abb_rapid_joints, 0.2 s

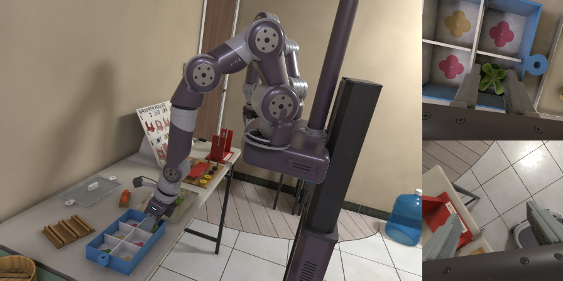R joints 36 29 12 143 68 -28 -174, 208 -417 231, -16 -42 -89, -94 35 0, 94. L joints 27 24 90 65 156 16 2, 340 300 33, 30 2 -95, 9 -100 0, 36. Torso joints 863. Base. Camera -31 905 575, 31 -89 -32, -92 -37 13
T_ROB_R: MoveAbsJ [36.4,29.0,11.5,142.7,68.2,-27.8,-173.6], vmax, fine, tool0;
T_ROB_R: g_MoveTo 94.0;
T_ROB_L: MoveAbsJ [26.6,23.9,89.5,65.3,156.5,16.4,2.3], vmax, fine, tool0;
T_ROB_L: g_MoveTo 36.1;
Set_torso [863.2];
Set_base [0.0,0.0,0.0];

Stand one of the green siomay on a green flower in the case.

T_ROB_R: MoveAbsJ [36.3,29.1,11.5,142.7,68.3,-27.8,-173.6], vmax, fine, tool0;
T_ROB_L: MoveAbsJ [26.6,24.2,89.7,64.8,156.6,16.5,2.1], vmax, fine, tool0;
T_ROB_L: g_MoveTo 33.3;
